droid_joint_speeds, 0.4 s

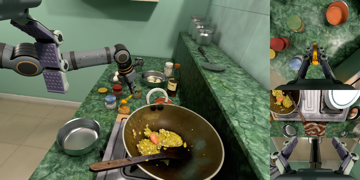R joints 107 -23 10 7 -115 25, 607 24 436, 0 0 -100, 0 -100 0, 106. L joints 58 32 33 10 -75 -158, 644 585 116, 23 25 -94, 74 -67 1, 10. Torso joints 745. Camera 718 -62 543, -9 84 -54, 99 13 4

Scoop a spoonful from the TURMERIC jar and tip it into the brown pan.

[0.00, 0.00, 0.00, 0.00, 0.00, 0.00, 0.00, -0.04, 0.01, 0.06, 0.02, -0.02, 0.01, 1.00, 0.000]
